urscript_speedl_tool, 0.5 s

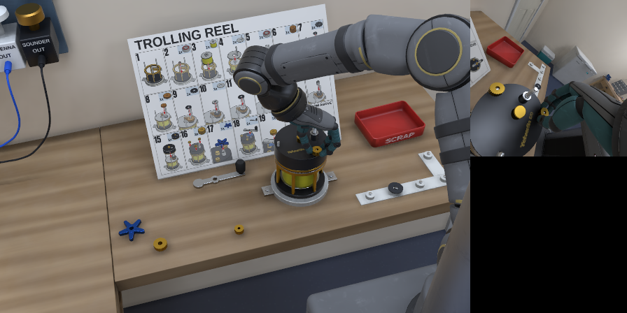R 113 697 712, 0 100 0, 100 0 -7, 11, tips 13 27 104, 20 51 105, 5 50 105. Base. Camera 1658, -4 70 71, 100 6 0

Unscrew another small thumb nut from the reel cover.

speedl(in_tool([0.001, 0.001, 0.000, 0.00, 0.00, -1.82]), a=5)
rq_move(255)
set_thumb([0.000, 0.004, -0.001])
set_index([0.000, -0.003, -0.001])
set_middle([0.000, -0.004, -0.002])
set_base([0.000, 0.000, 0.000])
